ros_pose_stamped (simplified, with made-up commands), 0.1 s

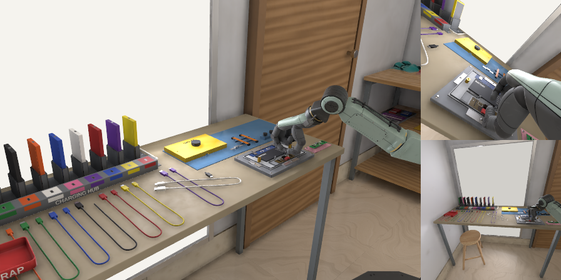R 486 -183 841, 6 -6 -100, 65 -76 8, 6, tips 22 38 129, 24 75 131, 8 53 90, -13 48 80. Base. Camera 767 991 1388, -2 -92 -39, -100 1 1
pose: {position: {x: 0.4857, y: -0.1828, z: 0.8407}, orientation: {x: 0.938, y: 0.345, z: 0.019, w: 0.037}}
gripper: {position: 0.0063}
thumb: {thumb_x: 0.0221, thumb_y: 0.0381, thumb_z: 0.1292}
index: {index_x: 0.0240, index_y: 0.0746, index_z: 0.1307}
middle: {middle_x: 0.0080, middle_y: 0.0525, middle_z: 0.0898}
ring: {ring_x: -0.0133, ring_y: 0.0484, ring_z: 0.0795}
base: {forward: 0.0000, left: 0.0000, turn_left: 0.000}

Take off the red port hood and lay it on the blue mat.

pose: {position: {x: 0.4799, y: -0.1764, z: 0.8336}, orientation: {x: 0.948, y: 0.316, z: 0.015, w: 0.034}}
gripper: {position: 0.0065}
thumb: {thumb_x: 0.0223, thumb_y: 0.0380, thumb_z: 0.1283}
index: {index_x: 0.0240, index_y: 0.0745, index_z: 0.1306}
middle: {middle_x: 0.0080, middle_y: 0.0521, middle_z: 0.0892}
ring: {ring_x: -0.0133, ring_y: 0.0484, ring_z: 0.0796}
